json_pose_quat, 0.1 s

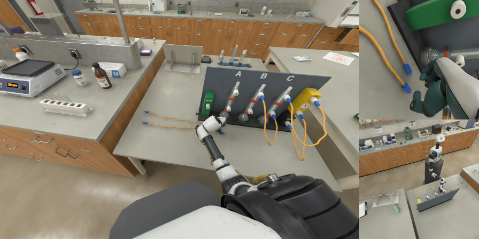R 425 -455 45, -27 -49 -83, 87 -49 0, 14, tips 17 26 106, 17 68 108, 7 44 74, -10 40 66, -22 39 59. Base. Head -19 49. Camera 76 -30 708, 61 -22 -77, -33 -94 1
{"arm": {"position": [0.425, -0.455, 0.045], "rotation": [0.148, 0.824, 0.485, -0.253], "gripper": 0.014, "thumb": [0.017, 0.026, 0.106], "index": [0.017, 0.068, 0.108], "middle": [0.007, 0.044, 0.074], "ring": [-0.010, 0.040, 0.066], "little": [-0.022, 0.039, 0.059]}, "base": [0.000, 0.000, 0.000], "head": [-0.336, 0.849]}

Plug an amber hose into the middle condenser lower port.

{"arm": {"position": [0.424, -0.459, 0.036], "thumb": [0.017, 0.027, 0.106], "ring": [-0.010, 0.041, 0.065], "little": [-0.021, 0.039, 0.059]}, "head": [-0.338, 0.849]}
